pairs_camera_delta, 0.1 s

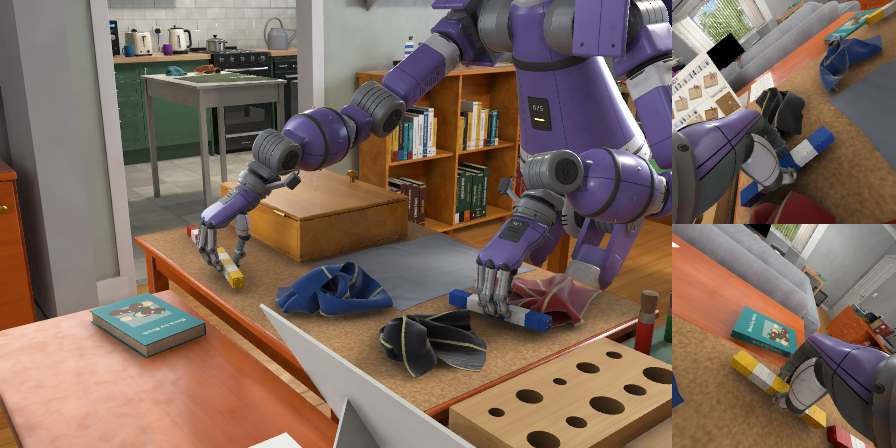R -201 70 1223, -3 96 29, -89 10 -44, 15, tips 15 29 125, 21 59 126, 4 59 126, -13 58 121. L 248 125 1039, 1 95 30, 75 -20 63, 15, tips 16 -30 124, 21 -60 125, 4 -59 125, -12 -57 122. Base. Camera 1239, -1 -95 -30

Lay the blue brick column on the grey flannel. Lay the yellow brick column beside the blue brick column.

R: position x=+0 y=-19 z=-5 rotation rx=-0.1 ry=+0.0 rz=+0.1 grip=-15 thumb thumb_x=+1 thumb_y=+18 thumb_z=-5 index index_x=-1 index_y=-11 index_z=-4 middle middle_x=+0 middle_y=-6 middle_z=-2 ring ring_x=+0 ring_y=-1 ring_z=+0 | L: position x=-2 y=-20 z=-5 grip=-15 thumb thumb_x=-2 thumb_y=-17 thumb_z=-5 index index_x=+0 index_y=+11 index_z=-4 middle middle_x=+0 middle_y=+4 middle_z=-2 ring ring_x=+0 ring_y=+2 ring_z=-1 | base forward=+0 left=+0 turn_left=+0.0
